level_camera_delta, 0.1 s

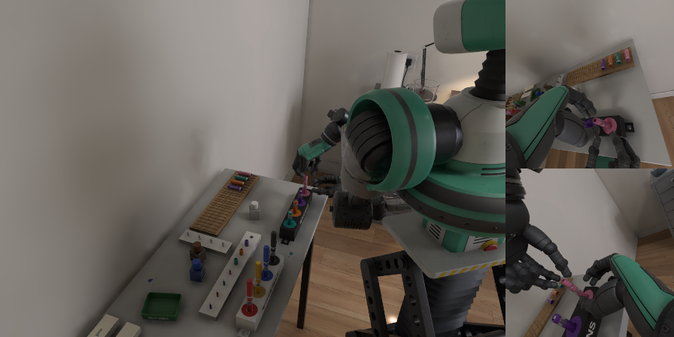R 215 765 1089, -95 21 22, 23 -1 97, 26, tips 15 26 124, 24 67 125, 6 67 125, -10 40 66, -21 39 59. L 182 712 1096, 0 100 0, 100 0 7, 20, tips 15 -29 124, 23 -65 126, 6 -64 125, -10 -40 66, -22 -39 60. Base. Camera 840, 0 54 84, 100 0 0

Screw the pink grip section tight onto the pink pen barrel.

R481500505500500500501t500499500l500500500 L501509500500500500499t500500500i500500500m500501500r499500500l500500500 B500500500
